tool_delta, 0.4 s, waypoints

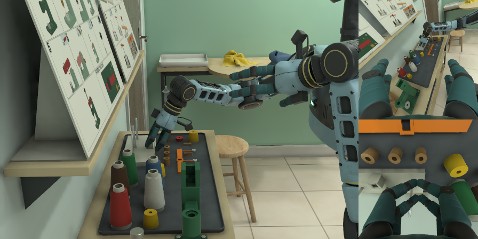R -98 546 1317, -47 88 0, 2 1 -100, 0, tips 18 -8 129, 19 4 129, -19 7 129, -19 -5 129. L 168 238 865, -50 42 76, 86 29 41, 112, tips 19 66 131, 19 -66 131, -19 -66 131, -19 66 131. Base. Camera 621, -1 33 94, 100 2 0

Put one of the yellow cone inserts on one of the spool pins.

R516505509500503501503t500498502i500505503m500503502r500495502 L500500500500500500500t500500500r500500500 B500500500
